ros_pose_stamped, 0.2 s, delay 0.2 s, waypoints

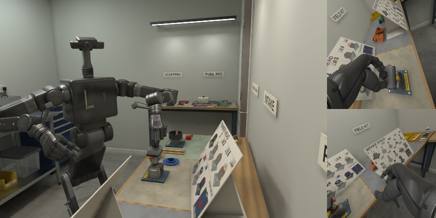R 464 -313 1101, 41 71 -57, 86 -50 -1, 28, tips 15 17 124, 15 77 125, 6 44 74, -10 40 66, -21 39 59. L 515 39 1048, -1 -3 -100, -82 57 -1, 35, tips 15 -22 124, 24 -72 125, 7 -72 125, -10 -41 65, -22 -40 58. Base. Camera 1265 -633 1420, -70 69 -20, 70 71 -3
right_pose: {position: {x: 0.4635, y: -0.3128, z: 1.1009}, orientation: {x: -0.770, y: -0.441, z: -0.399, w: 0.232}}
right_gripper: {position: 0.0283}
right_thumb: {thumb_x: 0.0150, thumb_y: 0.0169, thumb_z: 0.1242}
right_index: {index_x: 0.0151, index_y: 0.0766, index_z: 0.1253}
right_middle: {middle_x: 0.0063, middle_y: 0.0437, middle_z: 0.0740}
right_ring: {ring_x: -0.0099, ring_y: 0.0402, ring_z: 0.0657}
right_little: {little_x: -0.0213, little_y: 0.0390, little_z: 0.0594}
left_pose: {position: {x: 0.5149, y: 0.0387, z: 1.0481}, orientation: {x: 0.465, y: -0.885, z: 0.012, w: 0.011}}
left_gripper: {position: 0.0350}
left_thumb: {thumb_x: 0.0153, thumb_y: -0.0217, thumb_z: 0.1243}
left_index: {index_x: 0.0238, index_y: -0.0716, index_z: 0.1252}
left_middle: {middle_x: 0.0066, middle_y: -0.0718, middle_z: 0.1249}
left_ring: {ring_x: -0.0096, ring_y: -0.0406, ring_z: 0.0647}
left_little: {little_x: -0.0219, little_y: -0.0396, little_z: 0.0579}
base: {forward: 0.0000, left: 0.0000, turn_left: 0.000}

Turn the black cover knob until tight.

right_pose: {position: {x: 0.4642, y: -0.3126, z: 1.1003}, orientation: {x: -0.770, y: -0.441, z: -0.399, w: 0.232}}
right_gripper: {position: 0.0281}
right_thumb: {thumb_x: 0.0151, thumb_y: 0.0169, thumb_z: 0.1243}
right_index: {index_x: 0.0146, index_y: 0.0767, index_z: 0.1252}
right_middle: {middle_x: 0.0063, middle_y: 0.0436, middle_z: 0.0736}
right_ring: {ring_x: -0.0100, ring_y: 0.0402, ring_z: 0.0655}
right_little: {little_x: -0.0206, little_y: 0.0389, little_z: 0.0592}
left_pose: {position: {x: 0.5158, y: 0.0378, z: 1.0482}, orientation: {x: 0.807, y: -0.590, z: 0.008, w: 0.017}}
left_gripper: {position: 0.0304}
left_thumb: {thumb_x: 0.0153, thumb_y: -0.0257, thumb_z: 0.1243}
left_index: {index_x: 0.0238, index_y: -0.0676, index_z: 0.1252}
left_middle: {middle_x: 0.0066, middle_y: -0.0678, middle_z: 0.1249}
left_ring: {ring_x: -0.0096, ring_y: -0.0405, ring_z: 0.0654}
left_little: {little_x: -0.0213, little_y: -0.0386, little_z: 0.0595}
base: {forward: 0.0000, left: 0.0005, turn_left: 0.000}
